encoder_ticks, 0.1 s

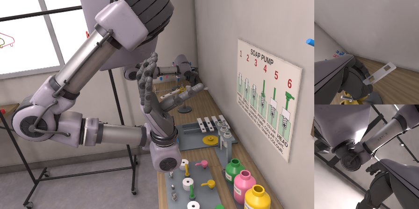R joints -60 -4 128 7 109 -10, 70 -301 593, 60 -28 75, -75 12 65, 96, tips 15 -12 123, 26 105 124, 5 106 125, -16 106 122, -40 102 103. L joints -3 28 82 0 -54 54, 445 536 183, 3 -2 -100, -70 -71 -1, 17, tips 15 -32 124, 22 -63 125, 5 -63 124, -12 -43 56, -28 -40 51. Torso joints 706. Base. Camera -64 -724 747, 18 88 -44, 96 -26 -14
1366,2006,3508,2130,3292,1932,96,15,-12,123,26,105,124,5,106,125,-16,106,122,-40,102,103,2017,2371,2986,2049,1438,2664,17,15,-32,124,22,-63,125,5,-63,124,-12,-43,56,-28,-40,51,706,0,0,2048

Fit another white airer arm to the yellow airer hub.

1366,2006,3509,2131,3291,1931,96,15,-12,123,26,105,124,5,106,125,-16,106,122,-40,102,103,2023,2362,2968,2033,1448,2662,1,18,-52,116,21,-52,121,5,-53,120,-12,-42,56,-27,-40,51,706,0,0,2048
